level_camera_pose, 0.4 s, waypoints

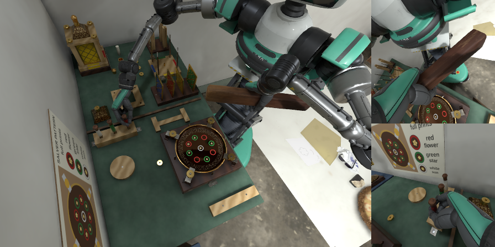R -183 712 413, 45 73 -51, -83 13 -54, 0, tips 21 52 119, 24 64 124, 4 36 106, -10 38 59, -21 38 55. L 278 519 361, -1 96 -29, -18 -29 -94, 0, tips 17 -53 119, 20 -62 124, 4 -55 123, -12 -55 120, -27 -64 109. Base. Camera 805, 7 86 50, 100 -8 0
R454678353545573449417513446000t500500500i500500500m500500500r500500500l500500500 L569630340499596471482471406000t500500500i500500500m500500500r500500500l500500500 B500500500

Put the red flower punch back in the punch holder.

R454679354545573449417513446000t497507496i497487495m501509507l500500501 L569629340498596471482471406000t501485492i500514495l500502500
